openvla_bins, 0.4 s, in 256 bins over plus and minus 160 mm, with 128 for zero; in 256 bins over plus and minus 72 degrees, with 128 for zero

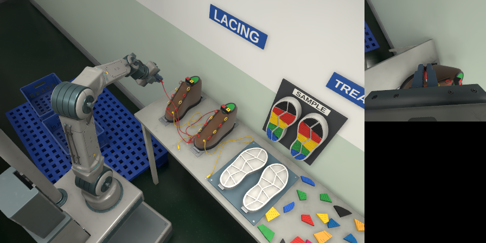R -110 -203 1258, 50 9 86, 70 -64 -33, 7. Camera 1034, 0 -61 -79

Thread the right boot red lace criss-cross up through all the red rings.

136 152 139 104 125 89 0
